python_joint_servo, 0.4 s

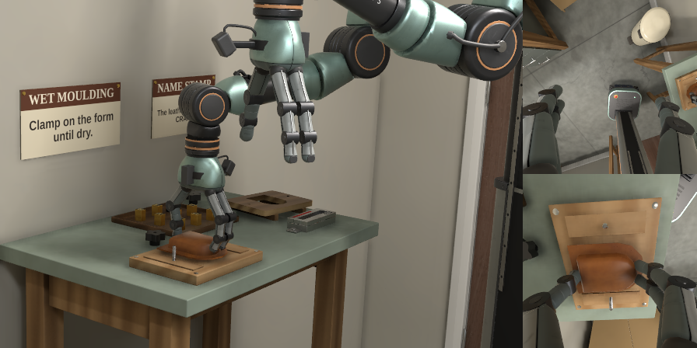R joints 16 -4 63 -4 -78 -118, 494 -201 49, 1 0 -100, -49 87 0, 74, tips 0 -49 145, 12 42 147, -12 43 147. L joints 33 -3 83 -3 -116 90, 569 215 295, 0 0 -100, 0 -100 0, 126, tips 0 75 145, 12 -74 147, -12 -74 147. Torso joints 945. Base. Camera 1044 1165 469, -43 -88 -20, -90 43 5
right.servo_j([0.276, -0.072, 1.099, -0.067, -1.367, -2.055])
right.gripper.move(0.074)
right.move_thumb(0.000, -0.049, 0.145)
right.move_index(0.012, 0.042, 0.147)
right.move_middle(-0.012, 0.043, 0.147)
left.servo_j([0.571, -0.058, 1.446, -0.055, -2.017, 1.579])
left.gripper.move(0.126)
left.move_thumb(0.000, 0.075, 0.145)
left.move_index(0.012, -0.074, 0.147)
left.move_middle(-0.012, -0.074, 0.147)
torso.move(0.945)
base.move(0.000, 0.000, 0.000)

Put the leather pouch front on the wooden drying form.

right.servo_j([0.293, -0.070, 1.050, -0.065, -1.336, -2.053])
right.gripper.move(0.060)
right.move_thumb(0.000, -0.039, 0.145)
right.move_index(0.012, 0.033, 0.146)
right.move_middle(-0.012, 0.034, 0.147)
left.servo_j([0.574, -0.058, 1.442, -0.054, -2.015, 1.579])
